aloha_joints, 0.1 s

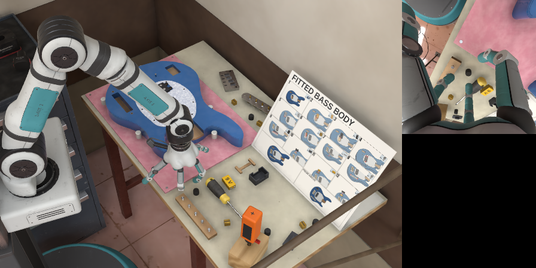R joints 3 22 125 1 33 -1, 480 -22 64, 0 1 -100, 100 -7 0, 158, tips 0 -118 129, 39 -12 147, 69 95 129, -24 33 146, -39 -13 146. Torso joints 665. Base. Camera 231 -989 1354, 21 64 -74, 94 -33 -2
[0.061, 0.389, 2.184, 0.019, 0.570, -0.010, 1.00, 0.000, -0.118, 0.129, 0.039, -0.012, 0.147, 0.069, 0.095, 0.129, -0.024, 0.033, 0.146, -0.039, -0.013, 0.146, 0.665, 0.000, 0.000, 0.000]

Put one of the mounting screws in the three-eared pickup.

[0.145, 0.399, 2.213, -0.002, 0.526, -0.077, 1.00, 0.000, -0.120, 0.128, 0.039, -0.012, 0.147, 0.069, 0.095, 0.129, -0.024, 0.033, 0.146, -0.039, -0.013, 0.146, 0.665, 0.000, 0.000, 0.000]
